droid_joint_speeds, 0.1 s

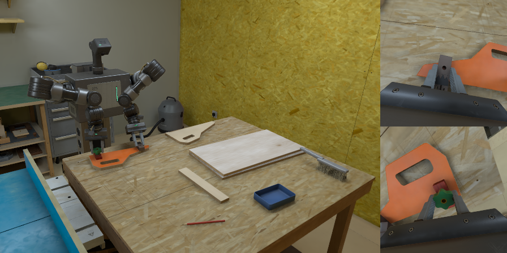R joints 114 29 -113 123 -70 12 25, 445 -201 57, 0 0 -100, -39 -92 0, 41. L joints 117 -8 -124 131 -68 -36 37, 472 37 42, 64 -13 -76, -20 -98 0, 30. Torso joints 654. Base. Camera 1880 -760 808, -71 59 -38, 63 78 4

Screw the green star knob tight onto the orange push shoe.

[-0.08, 0.01, 0.12, -0.02, -0.13, 0.01, 2.10, 0.72, 0.00, 0.00, 0.00, 0.01, 0.00, -0.01, 0.00, 1.00, 0.000, 0.000, 0.000, 0.00]
